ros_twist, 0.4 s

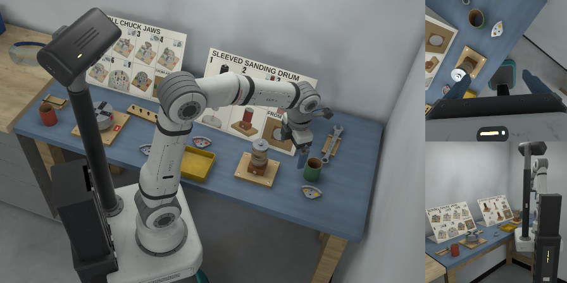R 497 40 1120, 0 0 -100, 0 -100 0, 110. Base. Camera -37 -756 2203, 22 63 -75, 95 -31 1

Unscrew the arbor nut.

twist: {linear: {x: -0.001, y: 0.002, z: 0.001}, angular: {x: 0.00, y: 0.00, z: 0.02}}
gripper: {position: 0.110}
cmd_vel: {linear: {x: -0.007, y: -0.008}, angular: {z: 0.455}}
